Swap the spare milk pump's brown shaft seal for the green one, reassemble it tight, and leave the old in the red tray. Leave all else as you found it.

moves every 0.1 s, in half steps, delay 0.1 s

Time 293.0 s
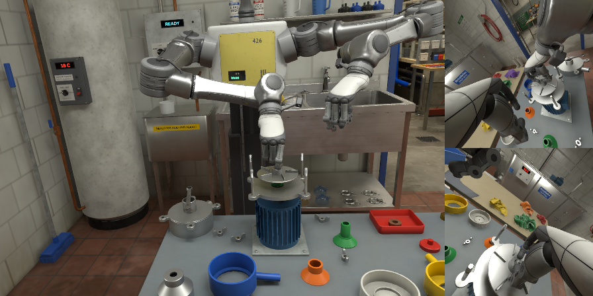C519 R532589462499600500492500400004t517536622i519565623m507549568r489546560e446525502 L574564463500600501577500564009t517467622i518431624m507453580r489457572e662498533

R496498500502376500500i499501500e423450515
R496498500502380498500m500499502r500499502e449436509
R498498502502394498500
R500498504502406498500i500498500e521396492
R500496504502418498500t500499501m500500501r500500501
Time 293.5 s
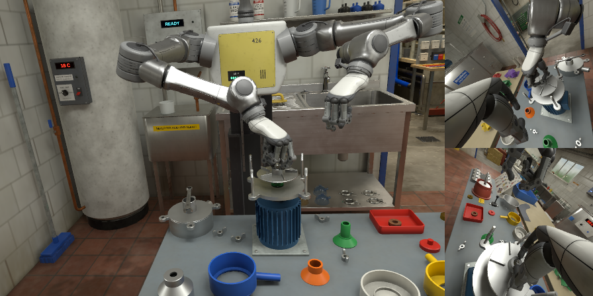C519 R532590462498600500578502437007t517535621i518569623m507548569r489545561e432511504 L573564463500600501577500564009t517467622i518431624m507453580r489457572e662498533

R498494498500436496500i500499500m500499511r500498510e551416491
R498494496500446498500t500502500i501497499m500499509r500498508
R498498502500448500500t500498500i500501500m500500508r500499507
R499498506502444500500
R498500504502426500500
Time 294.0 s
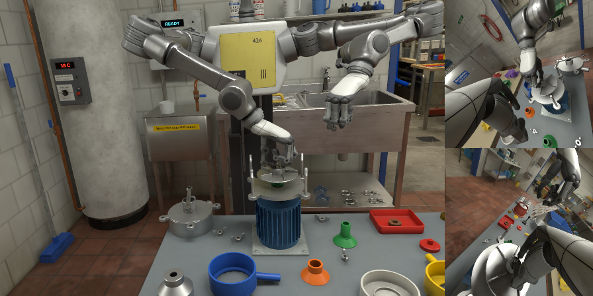C519 R532589462499600499600501490005t517535622i519567623m507547579r489543570e440498502 L574564463500600501577500564009t517467622i518431624m507453580r489457572e662498533

R500498504502402500500e557590489
R503498506502386500500i500500501
R503498506500378502500e633546485
R501500506500376502500
R500498504500376502500e669514504
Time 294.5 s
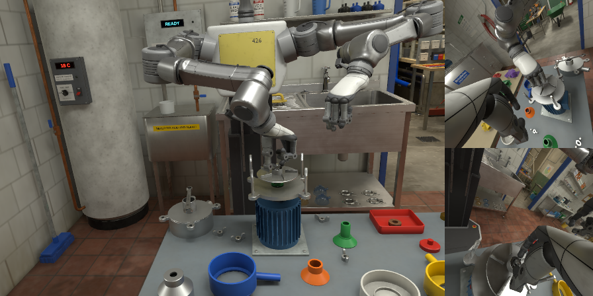C519 R532589462500600499573500568009t517533622i518569624m507547580r489543571e455517500 L574564463500600501577500564009t517467622i518431624m507453580r489457572e662498533

R499498506500410504500
R497496506500458504500
hold
hold
R496498502498500502500
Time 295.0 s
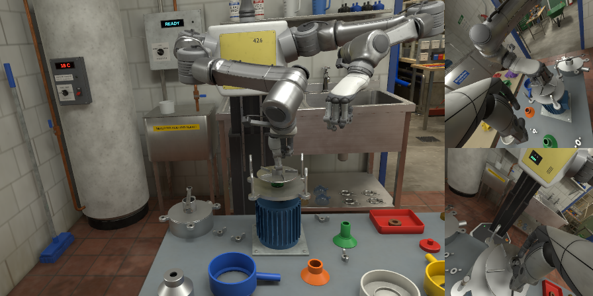C519 R533589462501600501519499598009t517533622i518569624m507547580r489543571e477518500 L574564463500600501577500564009t517467622i518431624m507453580r489457572e662498533

hold
R500498502t500501501i500497500
R498498502498502500500t500504501i500494500
R498498502498504500500i500497499
Rt501505500i500500499
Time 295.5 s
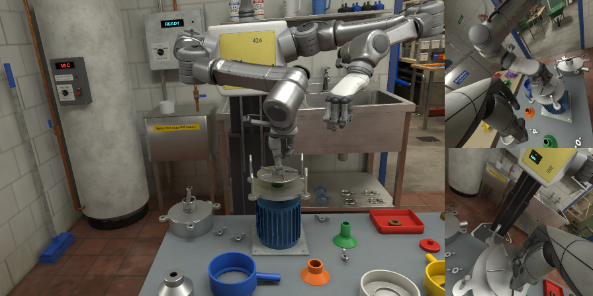C519 R533589462500600500519500598007t517534623i518567625m507547580r489543571e477518500 L574564463500600501577500564009t517467622i518431624m507453580r489457572e662498533

R496500502500504500500t501506500
R496498502500508500500t501506500
R498498502500524500500t500503499i501495498
R496500504498564500500t500505497i501490496m500500497r500500497e431498493
R494500503498602498500t500508496i502487495
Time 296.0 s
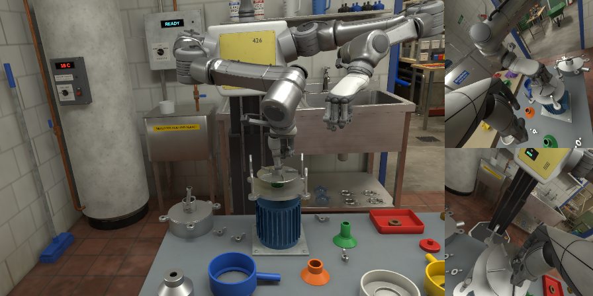C519 R533589462499600500528501596002t518539623i518568624m507547580r489543571e475518500 L574564463500600501577500564009t517467622i518431624m507453580r489457572e662498533

R492498501498622498500t501509496m500500496r500500497e360482503
R490500503500622496500t501510497i502490496m500500497r500500497e370472510
R492500505500614496500t501510497m500500497r500500497e397450514
R492500505498604496500t501510497m500500497r500500497e433424512
R495500507498586498500t501509497m500500497r500501497e469416509
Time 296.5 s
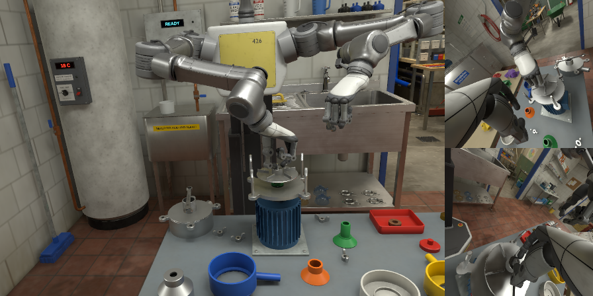C519 R533589461498600499595502531002t518539622i518567624m507547575r489543566e444511501 L573564463500600501577500564009t517467622i518431624m507453580r489457572e662498533

R497500508500566498500t500509497m500500497r500501497
R497500506500554498500t501509496m500500497r500501497e516432502
R499500508500548498500t501508497i501493497m500500497r500501498e494476505
R501500512500546498500t501508497i501495498m500501497e460548506
R501504512500562498500t501509496r500502499e435628510 Le497506494
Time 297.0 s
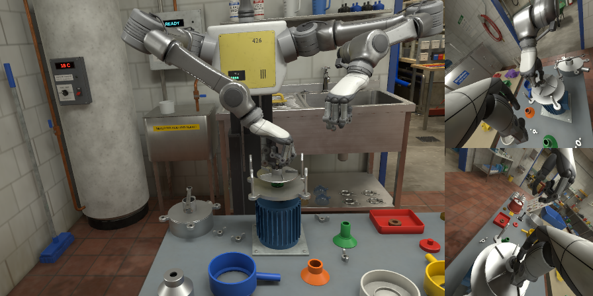C519 R532589461498600500596501472000t518539622i519562622m507547570r489545562e441493503 L574564463500600501577500564009t517467622i518431624m507453580r489457572e662498533

R499504508498590498500t501510496e447652515
R498502504496610498500t501509497 Le495496494
R500502502496620500500
R502502502498624500500
R502502502498626500500e593554485
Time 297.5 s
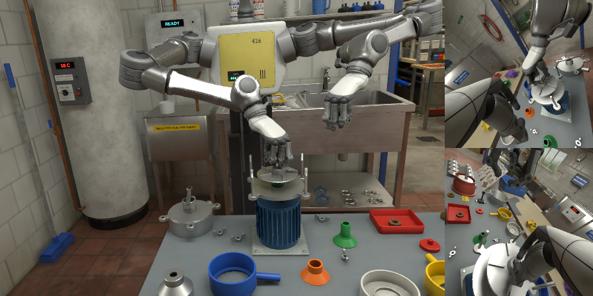C519 R531589462499600500548501412000t518540622i520563622m507548568r489547561e434520505 L573564463500600500577500564009t517467622i518431624m507453580r489457572e662498533

R500502502496604500500
R500502502496556502500
R500502502498520502500
hold
hold
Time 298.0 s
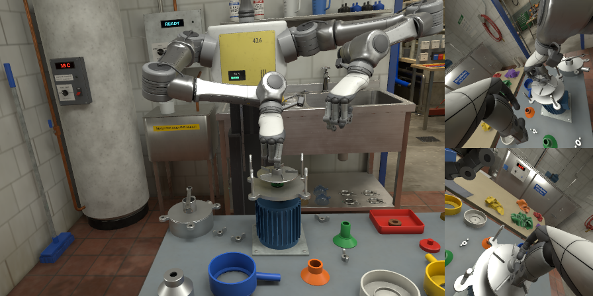C519 R532589463500600499481499402000t518539622i520563622m507548568r489547561e448529503 L574564463500600501577500564009t517467622i518431624m507453580r489457572e661497533

R500502500500498502500t500505499i500496499
Rt500501500i500499500
R498502500500496500500t500499500i500501500
R498504500500494500500
R498502502500492500500t500499500i500502500
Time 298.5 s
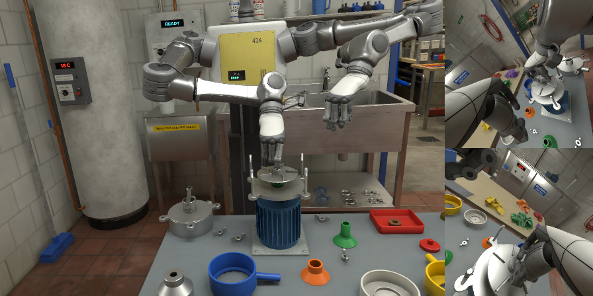C519 R532589462500600500482500402001t518539622i519563623m507548568r489547561e448529502 L574564463500600501577500564009t517467622i518431624m507453580r489457572e661497533

R498500502500482500500t500499500i500502500
R496500500500444500500t500498500i500503500e454476504
R496500500500404500500t500498500i500501500
R496498500500382500500t500498500
R496498502500378500500e441442510
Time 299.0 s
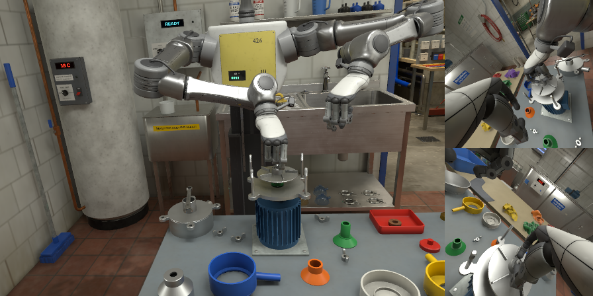C519 R532589462499600500520500402005t517536622i519566622m507548568r489547561e440525503 L574564463500600501577500564009t517467622i518431624m507453580r489457572e661497533

R498498502502386500500t500499500
R500498502502398498500
R500498502502410498500
R498496500502426498500
R496496498500440498500t500500501i500497499e539456490
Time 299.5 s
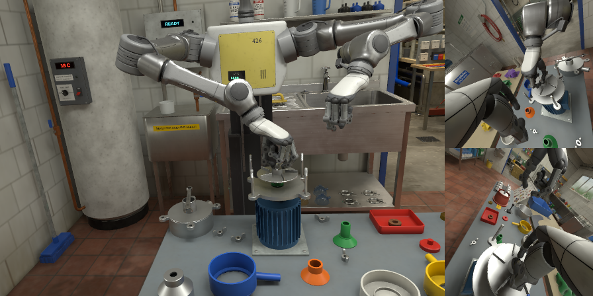C519 R532590462498600500591502459007t517535621i519568623m507548568r489547561e434505504 L574564463500600501577500564009t517467622i518431624m507453580r489457572e662497533

R498496500500444498500
R498498504500442500500
R498498504502424500500
R500498504502406502500
R503498506502390502500e597566485
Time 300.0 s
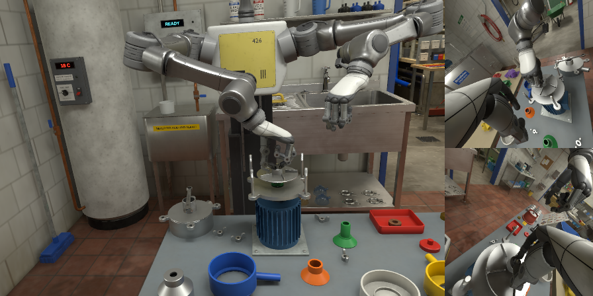C519 R532589461499600499599501514005t517535622i519565622m507548568r489547561e440508502 L573564463500600501577500564009t517467622i518431624m507453580r489457572e661497533

R503498506502382502500
R503498506502376502500i500501500e656524493
R501498506500374502500t500499500m500499503r500499503
R499496506500406502500i500502501m500499506r500498505
R497498506500454504500t500498500m500500506r500499506
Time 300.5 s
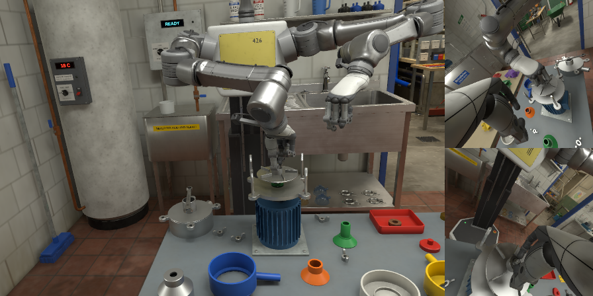C519 R533589462501600499539500592005t517535622i519566622m507548569r489547561e469519499 L574564463500600501577500564009t517467622i518431624m507453580r489457572e662497533

Ri499502501m499500507r500499505
R492498503498498504500m499500506r500499505
hold
Rm500500503r500499503
Rt500503500i500496500
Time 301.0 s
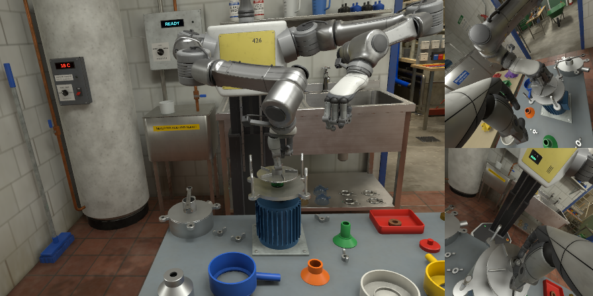C519 R532589462500600500519500598008t517533622i518569624m506547579r489544570e477519500 L573564463500600501577500564009t517467622i518431624m507453580r489457572e661497533

R498500502498502500500t501504500m500500501
R496500502498504500500i501495500
R496500502500504500500t501504500i501495500
R496500500500506500500t501504501i501494500
R496500500500510500500t500499500
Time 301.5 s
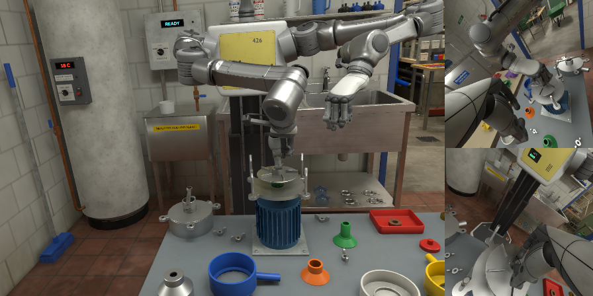C519 R533589462499600500521501598003t517537622i519567624m507547580r489543571e477519500 L574564463500600500577500564009t517467622i518431624m507453580r489457572e661497533

R496502500498540500500i501493499e459500496
R496502500498582500500t500502499i500498499e405494495
R492502499498614498500t501507499i500496498m500500499r500500499
R490502501498624496500t501508498i500495497m500500497r500500497e360484505
R492500503500618496500t501507498m500500496e377468514
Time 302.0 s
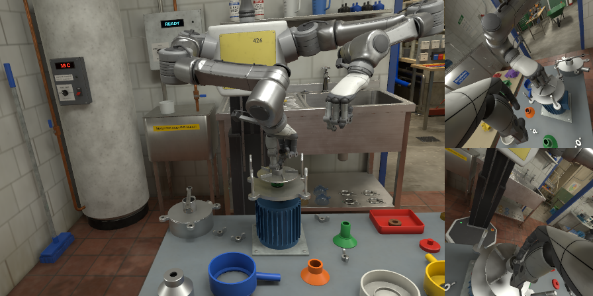C519 R533589462498600499565502576001t518538622i519563623m507547580r489544571e459517499 L574564463500600501577500564009t517467622i518431624m507453580r489457572e661497533

R494500503500610496500t500506498r500500497e407446515
R498500502498600496500t500505499m500500497r500500497
R498500504498580496500t500505499m500500497e480414506
R497502506500560496500e510414503
R497502506500552498500t500506498i500497499r500501499e512442503
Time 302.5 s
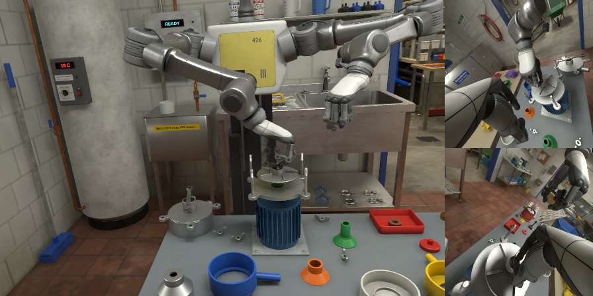C519 R532589461498600499600502495000t518538622i519561622m507547575r489544566e440501502 L574564463500600501577500564009t517467622i518431624m507453580r489457572e662497533

R499502510500548498500e480512504
R499504514500554498500e443588510
R497506510500576498500e441636514 Le497510494
R497506506498600498500e471634511
R498502502496616498500
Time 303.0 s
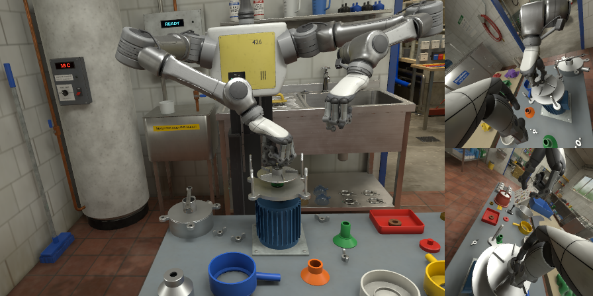C519 R532589462498600501585502447000t518539622i519562623m507547574r489545565e433507504 L573565463500600501577500564009t517467622i518431624m507453580r489457572e662499533

R500504504496624498500
R500506504496626498500e579562486
R500506504496622500500
R498504504498582502500t500506498i500497500
R498504504498536502500t500506498
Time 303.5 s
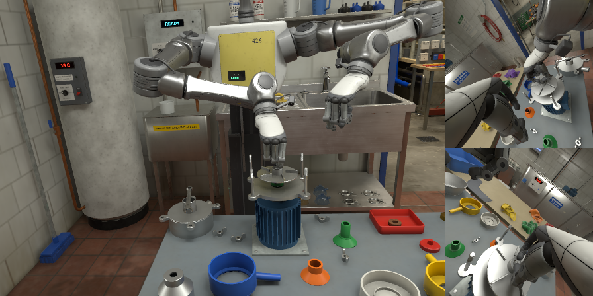C519 R532589462500600500496500400000t518538622i519562622m507547573r489545565e445526503 L574564463500600501577500564009t517467622i518431624m507453580r489457572e662499533

Rt500506499
Rt500506499i501495498
Rt500505499
Rt500502499i500498499
R494504501500498500500t500499500i499500500
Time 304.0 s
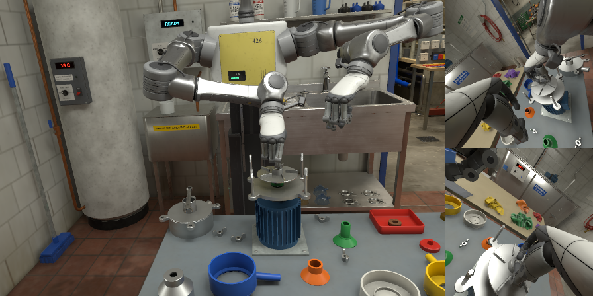C519 R532589462499600499481499402000t518539622i519563624m507547573r489545565e449528502 L574564463500600501577500564009t517467622i518431624m507453580r489457572e662499533

R494504501500496500500i500501500
R496502502500496500500t500499500
R496502502500494500500t500499500i500502500
R498500502500486500500t499497500i499503500
R498500502500452500500t499497500i499504500e460478504
